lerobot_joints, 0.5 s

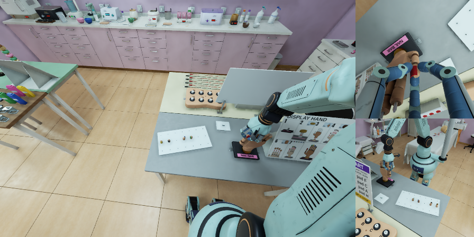R joints 19 16 120 5 37 -48, 377 -134 195, 1 1 -100, 91 42 1, 12, tips 0 -13 146, 13 7 146, -12 7 146. Torso joints 282. Base. Camera 45 216 763, 59 5 -81, 9 -100 0
{"j1.pos": 19.4, "j2.pos": 15.9, "j3.pos": 119.6, "j4.pos": 5.0, "j5.pos": 37.3, "j6.pos": -48.0, "grip.pos": 8, "thumb_x.pos": 0.0, "thumb_y.pos": -13.1, "thumb_z.pos": 145.8, "index_x.pos": 12.9, "index_y.pos": 7.3, "index_z.pos": 145.6, "middle_x.pos": -12.2, "middle_y.pos": 6.9, "middle_z.pos": 145.9, "t1.pos": 281.8, "forward.pos": 0.0, "left.pos": 0.0, "turn_left.pos": 0.0}

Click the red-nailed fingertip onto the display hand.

{"j1.pos": 19.4, "j2.pos": 16.4, "j3.pos": 119.7, "j4.pos": 5.1, "j5.pos": 36.7, "j6.pos": -48.1, "grip.pos": 0, "thumb_x.pos": 0.0, "thumb_y.pos": -4.2, "thumb_z.pos": 141.8, "index_x.pos": -0.1, "index_y.pos": 1.4, "index_z.pos": 138.6, "middle_x.pos": 0.7, "middle_y.pos": -1.0, "middle_z.pos": 139.0, "t1.pos": 281.8, "forward.pos": -0.1, "left.pos": 0.1, "turn_left.pos": 0.0}
